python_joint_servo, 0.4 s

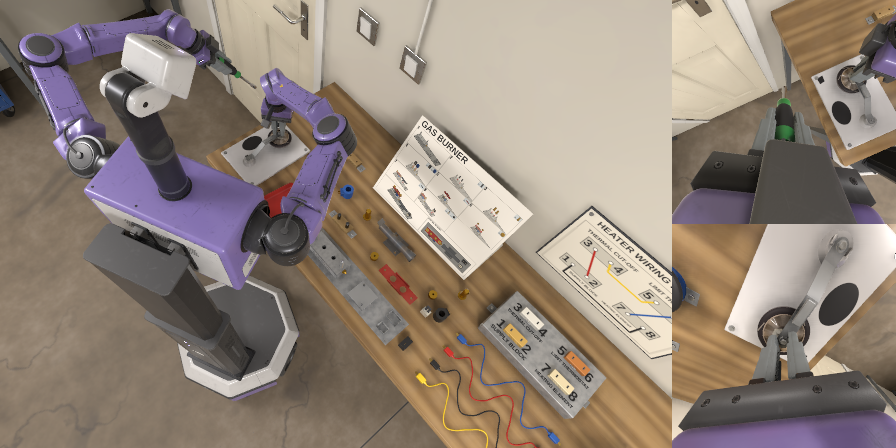R joints 96 3 65 68 83 83 -159, 540 27 77, 0 0 -100, -27 96 0, 15. L joints 120 58 53 98 102 51 131, 602 239 211, 40 -42 -82, -85 -50 -16, 25. Torso joints 819. Base. Camera -275 -451 1250, 44 13 -89, 40 -92 7
right.servo_j([1.683, 0.052, 1.126, 1.187, 1.441, 1.441, -2.775])
right.gripper.move(0.015)
left.servo_j([2.094, 1.020, 0.929, 1.706, 1.780, 0.891, 2.291])
left.gripper.move(0.025)
torso.move(0.819)
base.move(0.000, 0.000, 0.000)

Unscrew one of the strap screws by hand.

right.servo_j([1.671, 0.059, 1.146, 1.189, 1.417, 1.456, -2.082])
left.servo_j([2.095, 1.021, 0.929, 1.707, 1.780, 0.891, 2.291])
left.gripper.move(0.009)
